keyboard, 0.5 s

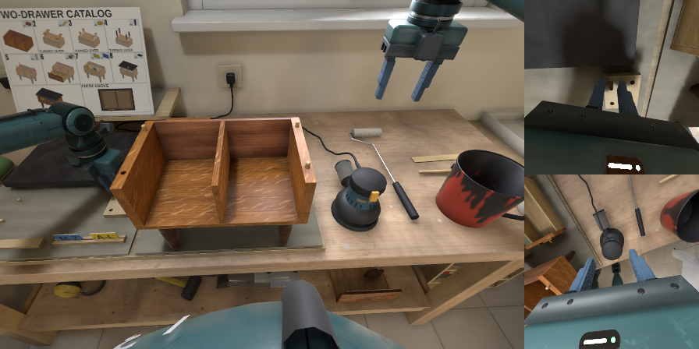R 270 228 457, 0 100 0, 99 0 -13, 60. L -384 478 427, 0 100 0, 98 0 -22, 23. Base. Head 8 45. Camera 541, 0 71 71, 100 0 0

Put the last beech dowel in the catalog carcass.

L> x23
